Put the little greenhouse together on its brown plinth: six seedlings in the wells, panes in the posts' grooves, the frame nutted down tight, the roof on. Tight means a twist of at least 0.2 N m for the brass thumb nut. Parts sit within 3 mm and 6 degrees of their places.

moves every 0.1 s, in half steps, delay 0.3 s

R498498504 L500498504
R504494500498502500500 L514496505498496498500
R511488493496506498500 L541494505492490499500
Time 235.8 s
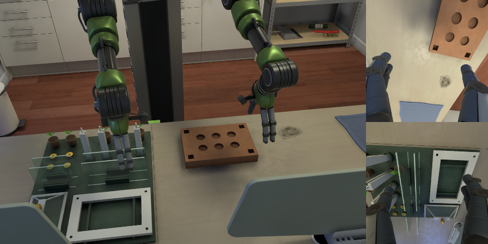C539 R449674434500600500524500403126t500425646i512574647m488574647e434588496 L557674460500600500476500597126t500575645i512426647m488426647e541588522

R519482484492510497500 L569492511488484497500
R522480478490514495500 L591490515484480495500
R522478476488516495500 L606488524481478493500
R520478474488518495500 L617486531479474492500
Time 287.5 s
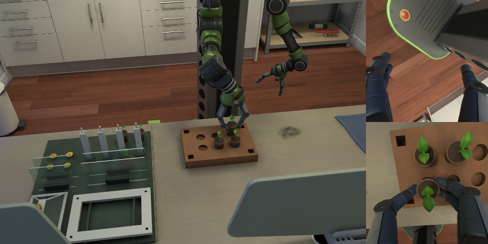C539 R540703492502597474401500490030t500476645i512523646m488523646e525647591 L618770660469594514414466537126t500575645i512426647m488426647e613648663

hold
hold
hold
Rt500503500i500497500m500496499
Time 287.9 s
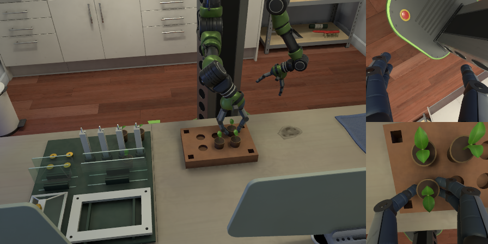C539 R540707492502597474401499490030t500476645i512523646m488523646e525647591 L618770660469594514414466537126t500575645i512426647m488426647e613648663

Rt500501500i500499500m500499500
Rt500499500i500502500m500502500
Rt500498500i500503500m500503500
Rt500496500i500504500m500504500
Rt500492500i500508500m500508500
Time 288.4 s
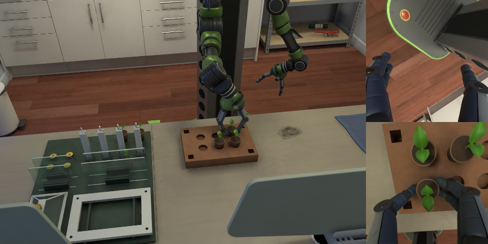C539 R540707492502597474401499490032t500475645i512524647m488524647e525647591 L618770660469594514414466537126t500575645i512426647m488426647e613648663

hold
hold
Rt500497500
hold
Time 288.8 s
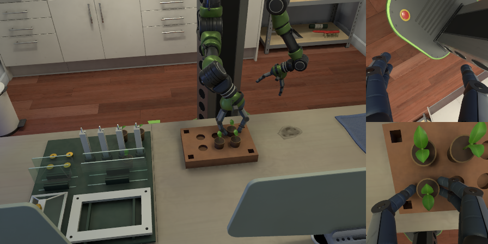C539 R540707492502597474401499490045t500469645i512531647m488531647e525647591 L618770660469594514414466537126t500575645i512426647m488426647e613648663

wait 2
R500488502
R500466502
R495440503
R485416506
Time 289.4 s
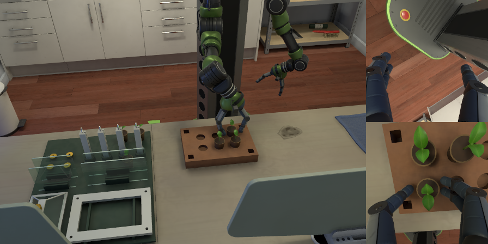C539 R540707492502597474401499490050t500466645i512533647m488533647e525647591 L618770660469594514414466537126t500575645i512426647m488426647e613648663

R464410513500508500500
R435416522500522500500
R409436530500534500500
R393460536500542500500
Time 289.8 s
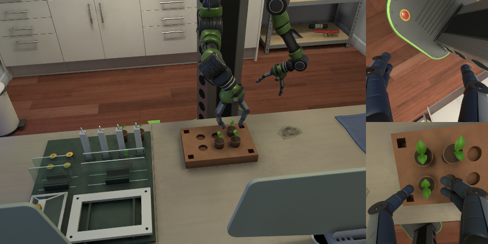C539 R538695493502597474400499490050t500466645i512533647m488533647e524647592 L618770660469594514414466537126t500575645i512426647m488426647e613648663

R392482536500546500500
R393498536500546500500
R396506531500546502500
R400510528500546502500
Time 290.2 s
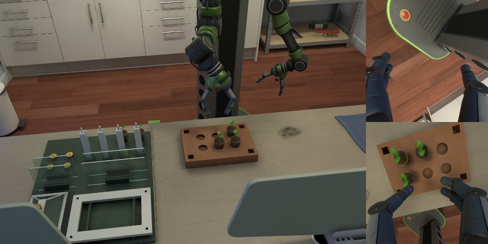C539 R521687498497597474401500513050t500466645i512533647m488533647e524648598 L618770660469594514414466537126t500575645i512426647m488426647e613648663

R400510522500548502500
R401512518500548500500
R402512513500548500500
R401512509500546502500
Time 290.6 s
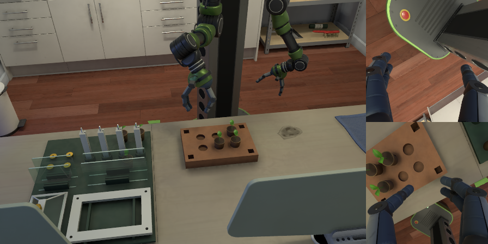C539 R503688503490597476408500539050t500466645i512533647m488533647e525648602 L618770660469594513414466537126t500575645i512426647m488426647e613648663

R402510505500546502500
R403510499500546502500
R402510495499546502500
R401510491499546502500
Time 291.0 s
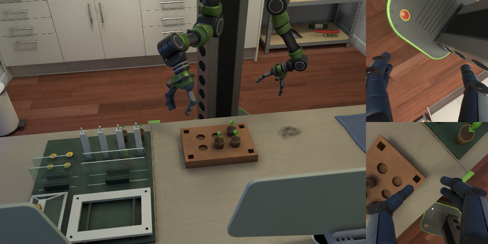C539 R486690505484597480422500563050t500466645i512533647m488533647e524648601 L618770660469594513414466537126t500575645i512426647m488426647e613648663

R400510487499546502500
R399508483500546502500
R398510479500546500500
R395510476500548500500
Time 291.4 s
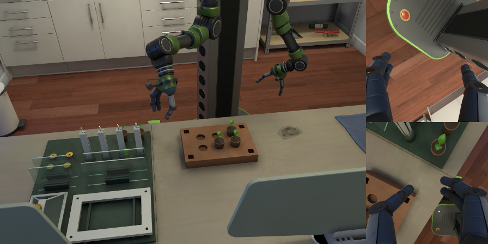C539 R469692503479597485442500582050t500466645i512533647m488533647e520648596 L618770660469594513414466537126t500575645i512426647m488426647e613648663

R393510474499546502500
R393510472499544502500
R402510476499538502500
R417508479500530502500
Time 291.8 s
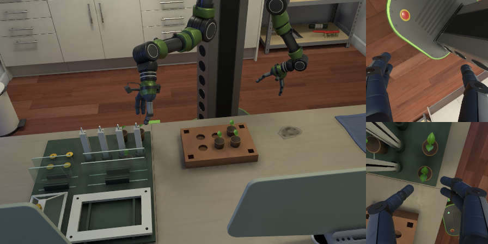C539 R451694499476597492467500594050t500466645i512533647m488533647e513646587 L618770660469594513414466537126t500575645i512426647m488426647e613648663

R441504487500522502500
R468500493
hold
hold
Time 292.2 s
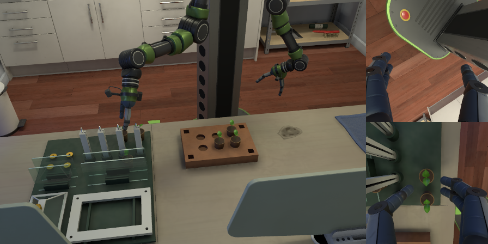C539 R436696495475597497486500599050t500466645i512533647m488533647e505643579 L618770660469594514414466537126t500575645i512426647m488426647e613648663

hold
hold
hold
hold
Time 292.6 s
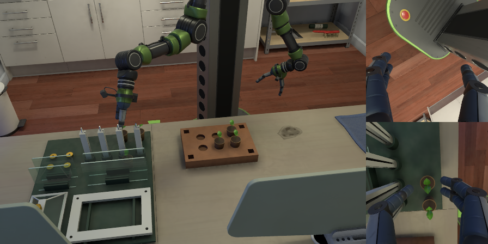C539 R434696495474597497489500599050t500466645i512533647m488533647e504643579 L618770660469594514414466537126t500575645i512426647m488426647e613648663

R502498501
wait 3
R502512501
R500526502
R500542502
R500550502
R500552502
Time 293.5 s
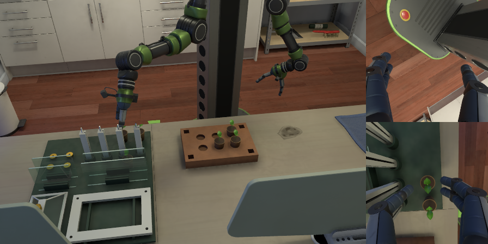C539 R435698495474597497489500599050t500466645i512533647m488533647e504643579 L618770660469594514414466537126t500575645i512426647m488426647e613648663

R500550502
R500542502
R501532504
R501518504
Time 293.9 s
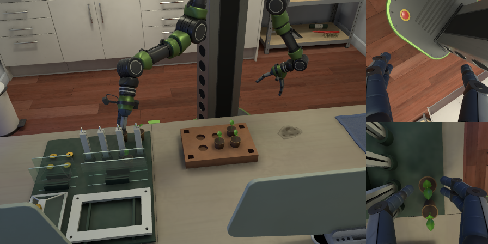C539 R435706495474597497489499599050t500466645i512533647m488533647e504642578 L618770660469594514414466537126t500575645i512426647m488426647e613648663

hold
hold
hold
Rt500504500i500496500m500496500
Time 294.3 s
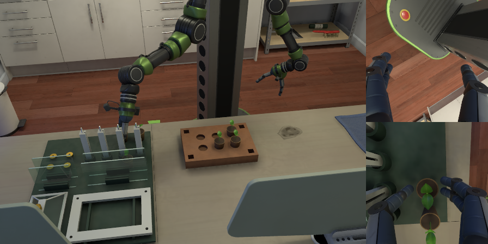C539 R435712495474597497489500599050t500466645i512533647m488533647e503642577 L618770660469594514414466537126t500575645i512426647m488426647e613648663

Rt500511500i500488500m500488500
Rt500511500i500488500m500488500
Ri500493500m500493500
Ri500497499m500497499
Rt500506498i500496498m500496498
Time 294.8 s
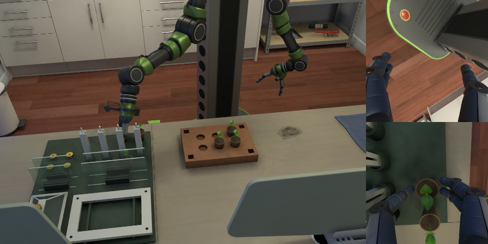C539 R435712495474597497489500599038t500472645i512527647m488527647e503642578 L618770660469594514414466537126t500575645i512426647m488426647e613648663

Rt500508497i500494498m500494498
hold
Rt500508498i500494499m500493499
Rm500493498
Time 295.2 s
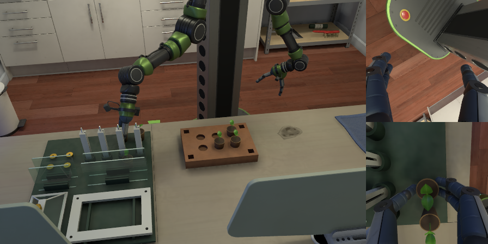C539 R435712495474597497489500599031t500475645i512523646m488523646e503642578 L618770660469594514414466537126t500575645i512426647m488426647e613648663

hold
Ri500493498
hold
R502488501
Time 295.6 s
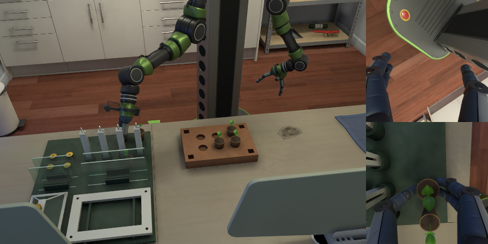C539 R435712495474597497489500599030t500476645i512523646m488523646e503642578 L618770660469594514414466537126t500575645i512426647m488426647e613648663

R502468501
R500442502
R500416502
R508398500500498498500
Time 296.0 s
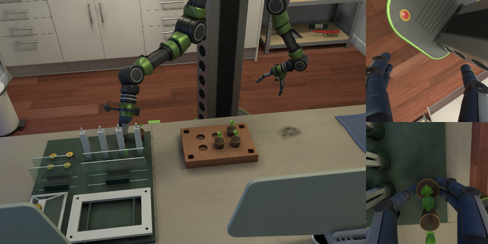C539 R435711495474596497489500599030t500476645i512523646m488523646e504642578 L618770660469594514414466537126t500575645i512426647m488426647e613648663

R524388496500494500500
R551396488500490500500
R582420480500484500500
R605452475500480500500
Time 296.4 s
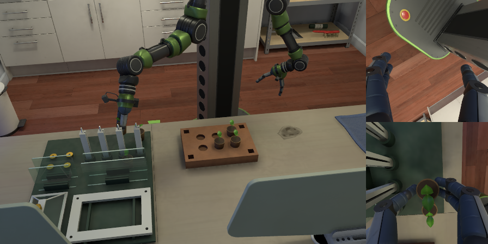C539 R435697495474597497488500599030t500476645i512523646m488523646e505643579 L618770660469594514414466537126t500575645i512426647m488426647e613648663

R619482471500478500500
R623500471500476500500
R624512470500476498500
R624516470500474498500
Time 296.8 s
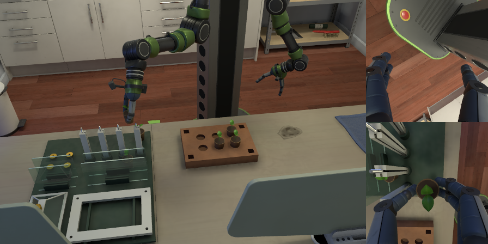C539 R449685491474596494479500598030t500476645i512523646m488523646e510644581 L618770660469594514414466537126t500575645i512426647m488426647e613648663

R624516470500474498500
R626516470500474500500
R627516472500474500500
R624516470500474500500
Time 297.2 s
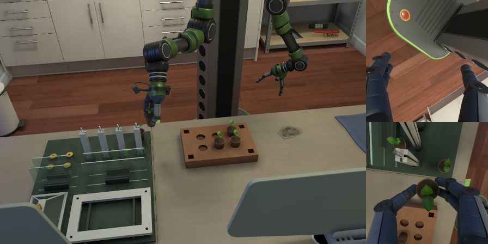C539 R470687485475596491465500593030t500476645i512523646m488523646e516646584 L618770660469594514414466537126t500575645i512426647m488426647e613648663

R624516470500476498500
R619522471500478498500
R609528476500480498500
R588536481500486498500
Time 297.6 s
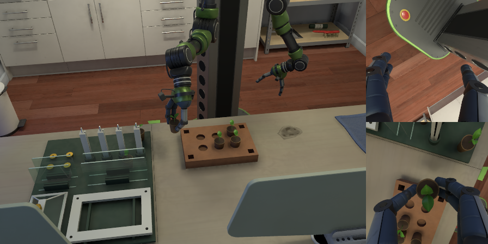C539 R492690479476596487451499587030t500476645i512523646m488523646e520646584 L618770660469594514414466537126t500575645i512426647m488426647e613648663

R559544488
R531540493498496499500
R512526497
hold
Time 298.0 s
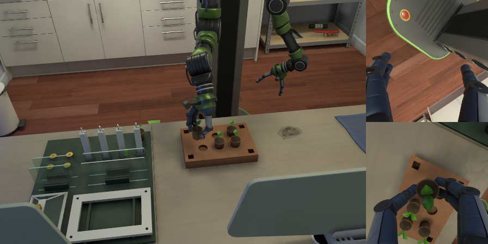C539 R510695475478597485442499581030t500476645i512523646m488523646e523646583 L618770660469594514414466537126t500575645i512426647m488426647e613648663

hold
hold
hold
R500506502
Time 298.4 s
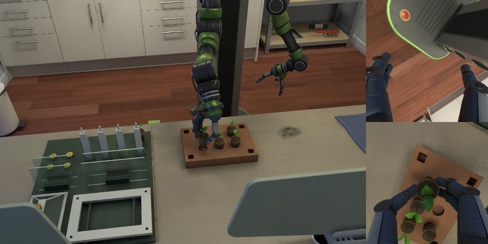C539 R512700474479596484441500581030t500476645i512523646m488523646e523646583 L618770660469594514414466537126t500575645i512426647m488426647e612648663

R498514500502500500500
R498526500
R498530500
R500530502
R500524502
